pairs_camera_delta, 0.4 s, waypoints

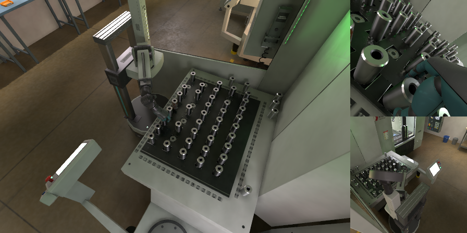R -85 17 1386, 0 57 82, 94 29 -20, 61, tips 15 8 122, 24 84 123, 7 84 123, -8 29 70, -18 31 62. Base. Camera 1216, 0 -56 -83

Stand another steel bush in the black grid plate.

position x=+0 y=-14 z=-22 grip=+3 thumb thumb_x=+0 thumb_y=+0 thumb_z=+0 index index_x=-1 index_y=+3 index_z=+0 middle middle_x=-1 middle_y=+3 middle_z=+0 ring ring_x=-1 ring_y=+3 ring_z=+7 little little_x=+0 little_y=+2 little_z=+9 | base forward=+0 left=+0 turn_left=+0.0
